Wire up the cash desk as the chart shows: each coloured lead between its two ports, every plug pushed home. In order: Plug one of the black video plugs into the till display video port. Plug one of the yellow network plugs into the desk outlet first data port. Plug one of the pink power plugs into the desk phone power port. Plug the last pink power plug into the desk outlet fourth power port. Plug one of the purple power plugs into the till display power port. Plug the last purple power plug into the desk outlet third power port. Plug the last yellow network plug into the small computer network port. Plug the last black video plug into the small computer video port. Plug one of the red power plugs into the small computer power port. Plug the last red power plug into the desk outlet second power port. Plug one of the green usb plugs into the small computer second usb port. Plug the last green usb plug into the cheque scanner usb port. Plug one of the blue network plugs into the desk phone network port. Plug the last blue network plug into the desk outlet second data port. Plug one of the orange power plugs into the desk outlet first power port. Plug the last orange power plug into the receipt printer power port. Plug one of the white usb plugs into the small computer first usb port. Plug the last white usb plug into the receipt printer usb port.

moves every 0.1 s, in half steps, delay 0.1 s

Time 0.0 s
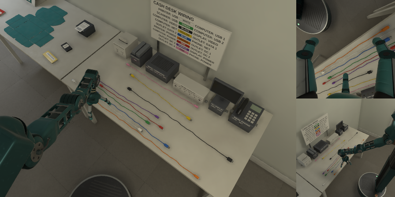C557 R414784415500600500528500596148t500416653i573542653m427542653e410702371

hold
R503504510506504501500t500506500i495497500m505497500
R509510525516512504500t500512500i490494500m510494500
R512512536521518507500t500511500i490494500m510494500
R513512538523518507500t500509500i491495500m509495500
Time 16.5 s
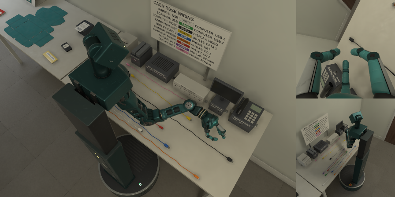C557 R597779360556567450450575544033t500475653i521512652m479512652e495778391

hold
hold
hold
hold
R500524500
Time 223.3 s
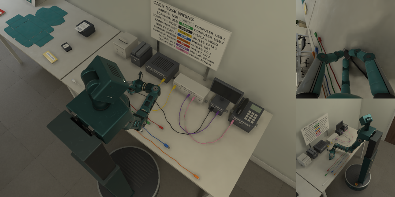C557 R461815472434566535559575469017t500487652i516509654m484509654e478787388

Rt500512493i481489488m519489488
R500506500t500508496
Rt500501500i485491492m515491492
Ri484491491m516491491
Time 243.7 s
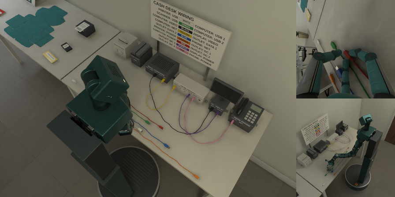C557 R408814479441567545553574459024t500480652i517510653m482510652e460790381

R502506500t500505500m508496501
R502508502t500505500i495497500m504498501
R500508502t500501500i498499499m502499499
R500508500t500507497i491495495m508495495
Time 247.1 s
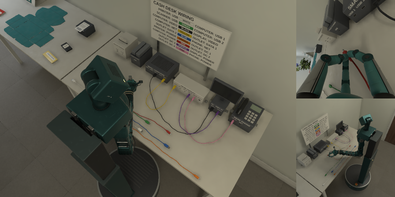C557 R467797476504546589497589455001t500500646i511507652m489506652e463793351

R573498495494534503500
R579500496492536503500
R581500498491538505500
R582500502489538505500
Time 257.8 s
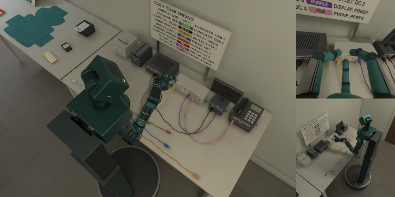C557 R538776456572543554548526416025t500479652i518510653m482510652e470792367

R537532428471524504500
R533528430473524505500
R529524431477524505500
R525522431477524507500
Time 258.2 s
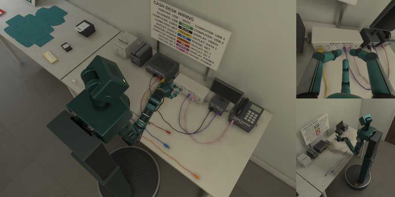C557 R546783441578554532532509406025t500479652i518510653m482510652e470793367

R521520430479524507500
R519516428481526508500
R516516423481528508500
R514514421481528508500
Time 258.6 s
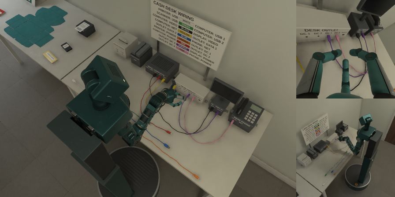C557 R551788425579561510515496401025t500479652i518510653m482510652e471793366

R508514420481530508500
R504512420483530510500
R500510419483532510500
R496506419485532510500
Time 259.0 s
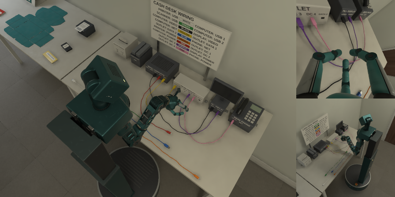C557 R553791410575565488498484401025t500479652i518510653m482510652e471793365

R492504418485534508500
R486504418485534508500
R482504421487534510500
R481502429489532509500
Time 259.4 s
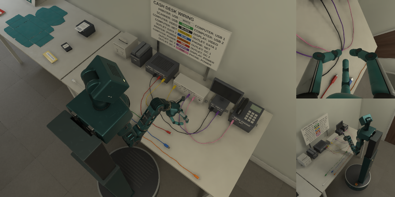C557 R551792389563567461474471408025t500479652i518510653m482510652e471793365

R481500441491528507500
R483500458493522505500
R489498474496514503500
R495498489
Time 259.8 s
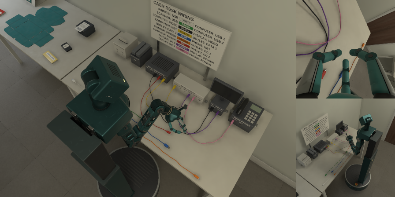C557 R547793377551567447459465416025t500479652i518510653m482510652e471793365

hold
hold
B499500499
B490500493
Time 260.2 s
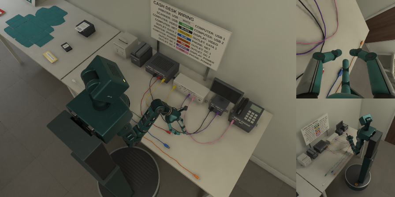C557 R546792374548567444456463418025t500479652i518510653m482510652e471793365

R500500500 B476500482
B462501472
B457501467
R495498493 B461501472
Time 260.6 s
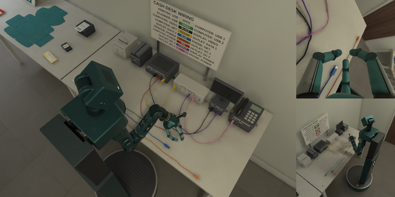C557 R542793364546567441452462420025t500479652i518510653m482510652e467793357

R500500500 B475500482
B491500496
B499500512
B499500529
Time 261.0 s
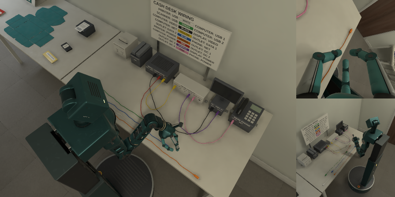C557 R534792349543567439448463423025t500479652i518510653m482510652e460793347

R500500502 B497500544
B496500556
R496498499 B495500565
B494500572
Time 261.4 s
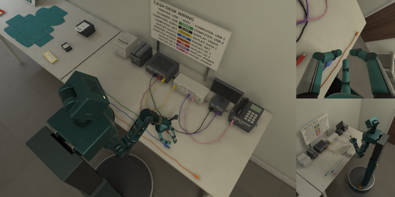C557 R530792362551567446459463417025t500479652i518510653m482510652e457793349

B494500575
B494500574
B494500570
R498500500 B495500562
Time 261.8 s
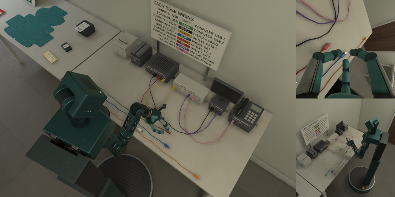C557 R520792380561567457478463410025t500479652i518510653m482510652e450793351

B496500552
B497500538
R502500500 B498500523
R502500498
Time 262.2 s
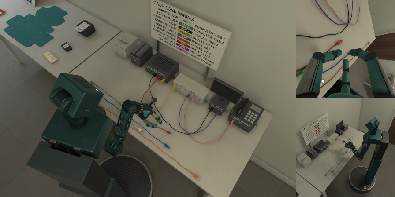C557 R510793390566567466491463408025t500479652i518510653m482510652e445793352

hold
hold
hold
hold
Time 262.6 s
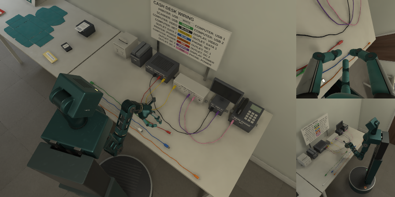C557 R510793390567567467491463408025t500479652i518510653m482510652e445793351

R500524498
R501544496
R501536496
hold
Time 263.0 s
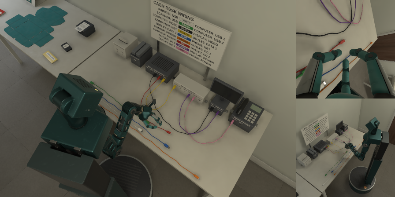C557 R510798389566567467491463408025t500479652i518510653m482510652e443793348

hold
hold
hold
hold
R525512493500506500500
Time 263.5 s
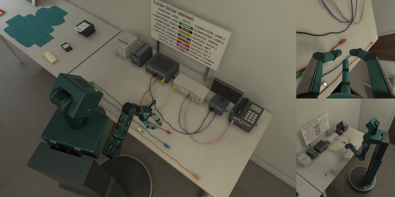C557 R510799389567567467491463408025t500479652i518510653m482510652e442793347

R552526487500510500500
R573540481500512500500
R577546480500512500500
R557552483500508500500
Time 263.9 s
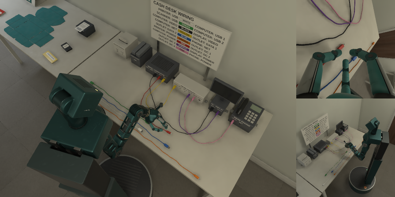C557 R522805386564567462485463409025t500479652i518510653m482510652e444793348

R530552490
R509540495
R502522500
R500510500
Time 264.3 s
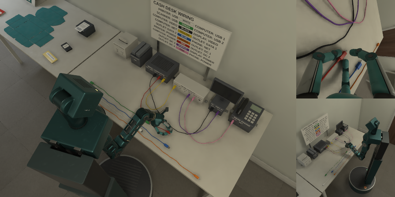C557 R528814384563567460482463409025t500479652i518510653m482510652e445793348

R500506500t500502500i497498499m502499500
R498506500t500507501i495497500m507496500
R498508500t500508501m508495500
Rt500504500i496498500m504498500
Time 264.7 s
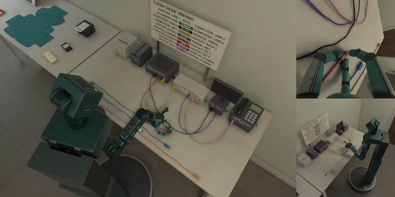C557 R528815385563567461482463409015t500485652i515509653m486508652e444793347

R498508498t500498500i495497500m499500500
Rt500505497i494497497m507496496
R500510498t500513494i486492491m516491491
Rt500520490i480488485m524486484
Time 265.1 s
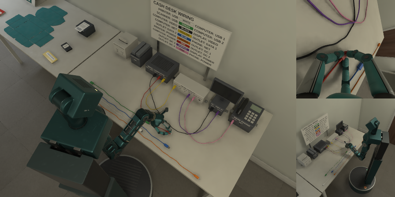C557 R528815384563567461482463409009t500487652i509505651m487507652e444793347

Rt500520489i482490487m525485483
Ri487492490
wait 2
R498500498
R498492498
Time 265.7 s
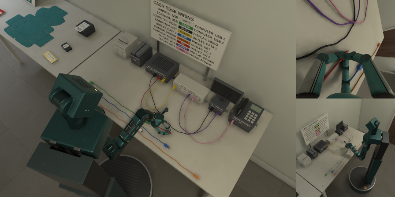C557 R528815384564566461482463409002t500488652i503501646m488507652e444793347

R500476500i489493492
R500460500t500515492i496498497m518489488
R500444500500498500500i497498499m518489489
R501438504500494500500i497498498m518489488
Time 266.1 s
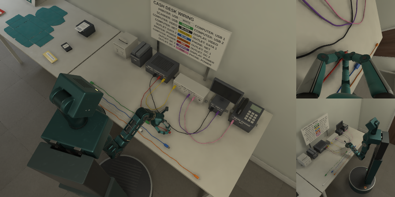C557 R528811384563567461483463409001t500488652i501501646m488507652e445793348

R508444519500482500500m518488488
R514456534500468500500i497498498m518488488
R516472544500462500500m518488488
R519484553500462500500m518488488
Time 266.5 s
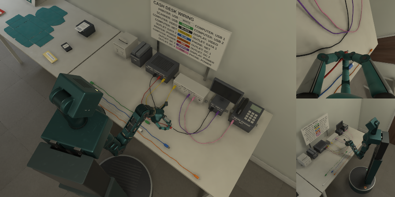C557 R529799388568567470495463407002t500488652i501501646m488507652e450792352

R521494555500462500500m518488488
R521498557500462500500m518487488
R521500557500460500500i498498499m518487488
R521500557500460500500m518487488
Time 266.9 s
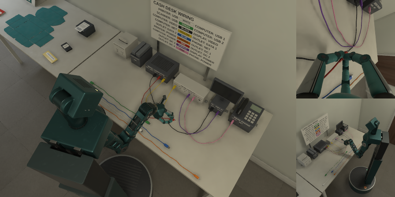C557 R533797400574567489520463409002t500488652i501501646m488507652e454791356

R521500555500462500500m518487488
R523500555500462500500m517487488
R523500555500460500500m517487488
R523500555502460500500t499515492m517486488
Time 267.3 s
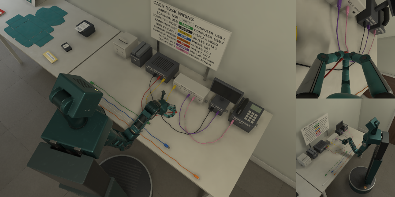C557 R538797413574567510545462419002t500488652i501501646m488507652e460789359

R523500555502462500500t499515492m517486488
R523500555500462500500t499515492m517486488
R523500555500462500500t499515492m517486488
R523502555500460500500t499515492i498498499m517486488
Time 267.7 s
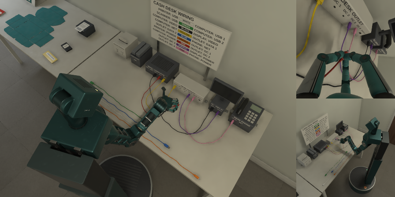C557 R543797425568567530566463435002t500488652i501501646m488507652e469786363

R525508556500460502500t499516491i497498498m518485487
R527512554500462502500t499516491m518485487
R530518550500462500500t499516491m518485487
R531526544500464500500t499518490i495497497m520483485
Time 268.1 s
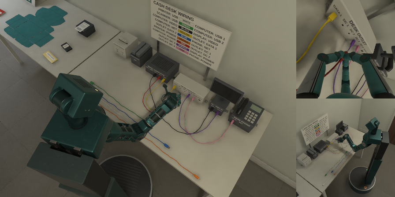C557 R548799438556567548582463456002t500488652i501501646m488507652e479779369

R529530540500476500500t499520488i493495495m523482482
R526530534500490500500t499521488i492495494m524481481
R517520522t499521488i492495494m523481481
R509508511t499521487m523481481
